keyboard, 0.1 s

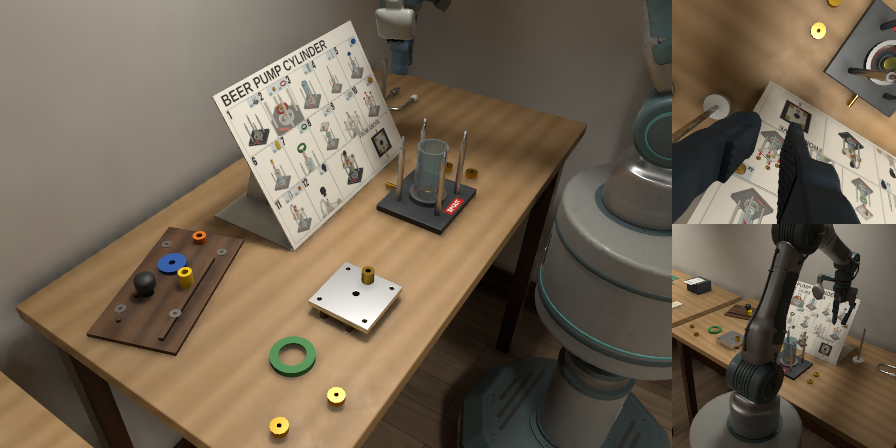R 128 488 1120, 0 100 -1, -31 -1 -95, 21. Base. Camera 695, 0 62 78, 100 0 0

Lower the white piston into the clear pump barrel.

> a4 r2 w21 q2 x2
